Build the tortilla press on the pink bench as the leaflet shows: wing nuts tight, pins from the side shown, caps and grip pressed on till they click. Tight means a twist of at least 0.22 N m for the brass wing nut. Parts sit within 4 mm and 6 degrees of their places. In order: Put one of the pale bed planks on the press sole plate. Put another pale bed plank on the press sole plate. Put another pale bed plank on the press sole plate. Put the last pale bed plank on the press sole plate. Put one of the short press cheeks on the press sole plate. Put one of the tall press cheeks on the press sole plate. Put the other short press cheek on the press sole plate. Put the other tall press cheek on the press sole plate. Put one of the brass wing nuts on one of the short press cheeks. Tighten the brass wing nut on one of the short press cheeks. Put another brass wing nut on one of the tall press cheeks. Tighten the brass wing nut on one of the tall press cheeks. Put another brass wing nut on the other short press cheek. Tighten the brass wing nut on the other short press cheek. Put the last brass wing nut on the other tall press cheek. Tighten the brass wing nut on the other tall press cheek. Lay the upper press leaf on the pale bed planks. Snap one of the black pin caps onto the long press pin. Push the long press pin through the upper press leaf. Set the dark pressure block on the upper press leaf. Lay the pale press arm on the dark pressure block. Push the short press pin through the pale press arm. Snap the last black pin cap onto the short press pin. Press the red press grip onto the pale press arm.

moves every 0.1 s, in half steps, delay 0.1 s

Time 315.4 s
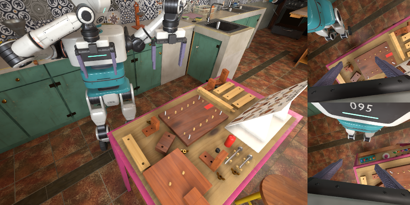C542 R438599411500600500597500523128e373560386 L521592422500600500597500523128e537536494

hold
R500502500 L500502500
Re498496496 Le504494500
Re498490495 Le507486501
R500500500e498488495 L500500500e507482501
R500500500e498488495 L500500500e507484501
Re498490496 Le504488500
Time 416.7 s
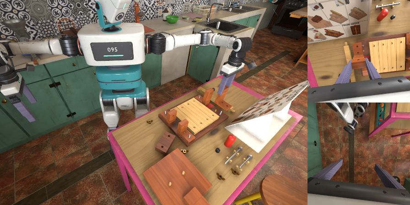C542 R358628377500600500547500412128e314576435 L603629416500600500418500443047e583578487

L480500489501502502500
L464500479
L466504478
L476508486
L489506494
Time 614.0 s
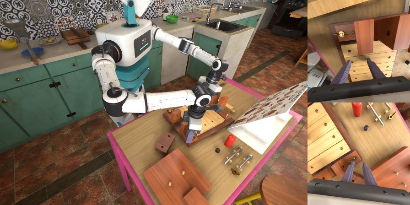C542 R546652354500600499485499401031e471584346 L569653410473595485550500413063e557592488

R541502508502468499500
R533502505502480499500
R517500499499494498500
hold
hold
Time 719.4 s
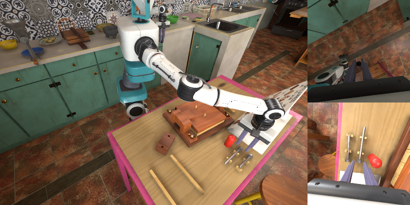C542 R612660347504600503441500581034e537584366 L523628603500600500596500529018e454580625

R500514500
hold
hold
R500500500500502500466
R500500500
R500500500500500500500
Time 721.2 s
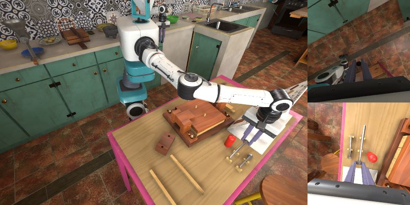C542 R612645347505600503442500581021e537581365 L523628603500600500596500529018e454580624

R500422500
R501442502
R500460500
R500480500
R500494500
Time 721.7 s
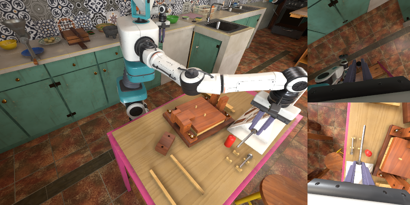C542 R612626347504600503442500581021e539576367 L523628603500600500596500529018e454580625

hold
hold
hold
B500500494
B500500483
B500500470
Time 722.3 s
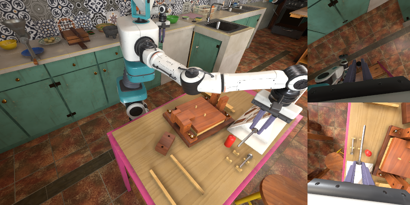C542 R611625346504600503442500582021e539576366 L524628603500600500596500529018e455580625

R497500497 B500500459
L502500499 B500500449
L502500499 B500500441
R499500498 B500500434
B500500429
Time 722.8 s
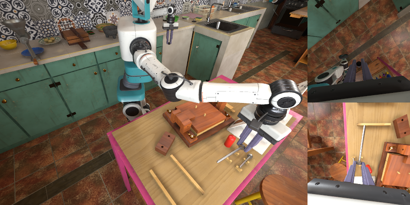C542 R585625324505600502457500590021e517576356 L543628592500600499599500512018e479580625

B500500425
B500500424
B500500426
L500500500 B500500430
B500500434
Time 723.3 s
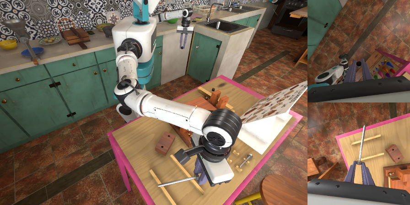C542 R535626297505600501484500599021e479576347 L570628566499600500599501484018e517580616

L500500500 B500500441
B500500450
B500500460
R503500501 B500500471
L499500503 B500500483
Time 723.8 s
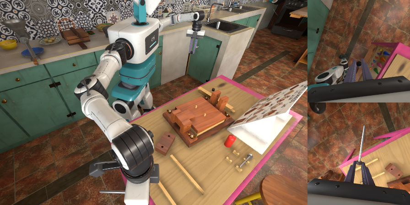C542 R494626287506600500505500600021e449576348 L584628543499600500593501463018e544580603

R505498502
hold
hold
hold
hold
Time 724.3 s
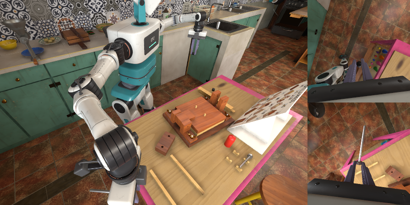C542 R489625287505600500508500600021e446576349 L586628540500600500592500461018e547580601

R509500505498482501500 L493502475496494500500
R518502512498460501500 L486506449491488500500
R527504516496444502500 L480510426488486499500
R531504521496432502500 L475512410484482498500
R532504523496426502500 L474510402482480499500
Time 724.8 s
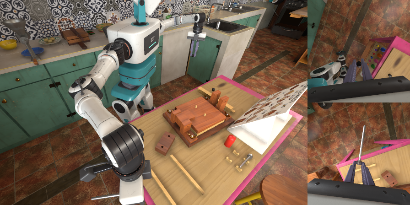C542 R492626289505600499481502598021e446577349 L583629530501600495595498467018e550582598

R534504522496426500500 L472510399481480502500
R536504521496424500500 L470512397481480502500
R534504522496424502500 L469512400483480501500
R534504522496424502500 L469510400483480501500
R534504522496424502500 L469510400482480504500e539524445
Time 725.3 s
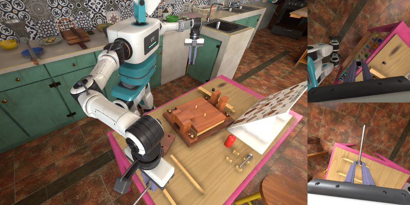C542 R502627295505600499421505561021e448578349 L575632502503598479599494487018e562589587

R536504521496424502500 L467510401482482504500e537522440
R536502521496424502500 L465508402482482504500
R534502522496424502500 L462508401482482504500
R534504522496424500500 L460508402483482506500
R534504522496424500500 L459508404483482506500
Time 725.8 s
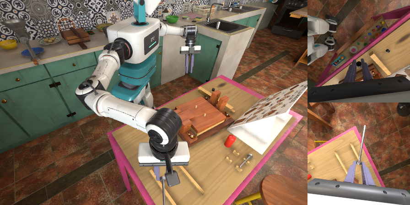C542 R511628301504600499400504492021e452578348 L565635475505593465600497506018e572597569

R534504522496424502500 L458510405483482506500
R536504521496424502500 L456510406481482506500
R534504522496424502500 L456508406481482506500
R534504522495424502500 L454508407481484506500
R534504522495424502500e522496499 L455508408482484508500
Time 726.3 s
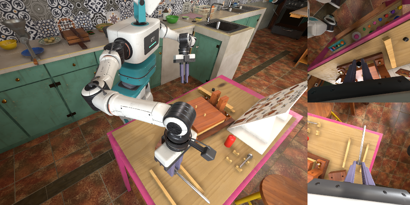C542 R521630307504600498431501427021e456579348 L553637448507587451597505523018e576606545

R534504522496424502500e522496499 L453508409480482509500
R536502521496424502500e523498503 L452510407480482509500
R535504519496424502500e525498502 L450510408481484511500
R536502521496424502500 L453510409481484511500
R534504522496424502500 L454512411479484512500
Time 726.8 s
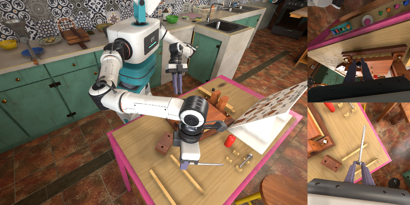C542 R530631313504600497498497400021e462578349 L540640422509578438591519536018e571617523

R535504524497422503500 L454518416479484512500e457538447
R534504522497424503500 L462524429481486511500e460534463
R534504522497424503500 L474528446484490509500
R534504522496424502500 L486526469490494507500
R536504521496424502500 L495522489495496502500
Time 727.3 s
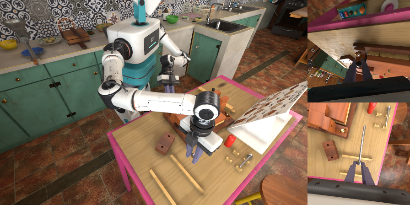C542 R540632319503600497566495425021e470578350 L528645401510567427583535544018e560626510

R537504523497424503500 L499514498
R534502522497424503500 L501508502500498500500
R534502522497424503500 L503504501
R534504522497424503500
R536504521497424503500
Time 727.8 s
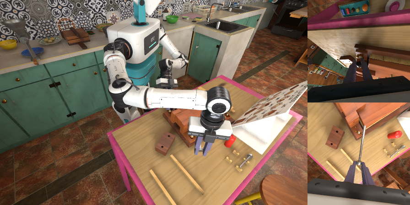C542 R550633325503600496599497488021e478578352 L528648400511566425581537545018e558629510

R538506522497426503500
R548512529498442501500 L500500500
R555522535498460501500
R540544526498480501500
R519560513
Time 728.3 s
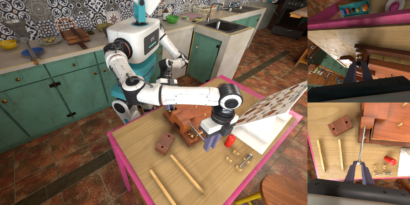C542 R562636333503600496589500546021e488579356 L528648400511566425581537545018e558629510

R504552505
R501530502
R500512500
R500506500
hold
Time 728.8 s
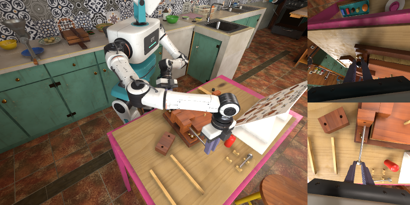C542 R564647335503600495588500548021e490583357 L528648400511566425581537545018e558629510

hold
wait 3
R498498501
R495498504
R495500504
R495500504501500502500
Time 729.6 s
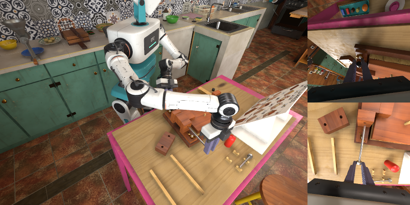C542 R564647335503600495588500548021e489583357 L528648400511566425581537545018e558629510

R495500504
R498498505
R497500503
R497500503
hold
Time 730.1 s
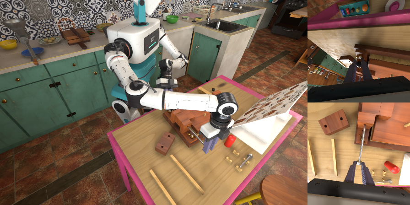C542 R563648336502600495588500548021e488583356 L528648400511566425581537545018e558629510

R499498503
R500498504
R500500504
R497500503
hold
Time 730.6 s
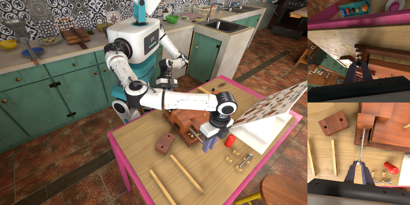C542 R563648337502600495588500548021e488584356 L528648400511566425581537545018e558629510

R498500501
R497500503
R498498505
R496498506
R494500507
